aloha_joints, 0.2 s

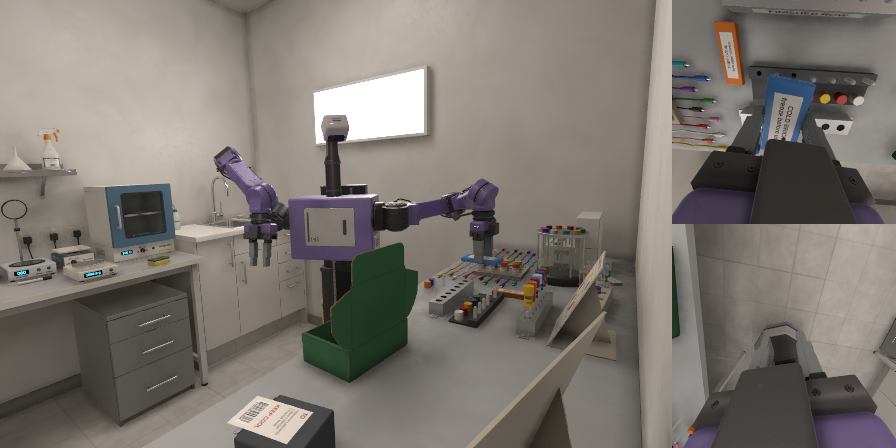R joints 156 29 39 120 -31 -70 78, 437 -135 986, 17 -1 -99, -4 -100 0, 34. L joints 86 139 108 128 -34 -127 96, 184 545 965, -3 2 -100, 87 -50 -4, 56. Torso joints 669. Base. Camera 1446 418 1262, -95 -28 -14, -28 96 -4
[1.498, 2.422, 1.888, 2.232, -0.601, -2.221, 1.668, 0.59, 2.728, 0.502, 0.677, 2.089, -0.543, -1.216, 1.361, 0.36, 0.669, 0.000, 0.000, 0.000]

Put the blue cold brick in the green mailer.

[1.410, 2.294, 1.967, 2.328, -0.581, -2.132, 1.861, 0.53, 2.727, 0.503, 0.677, 2.089, -0.543, -1.216, 1.360, 0.36, 0.669, 0.000, 0.000, 0.000]
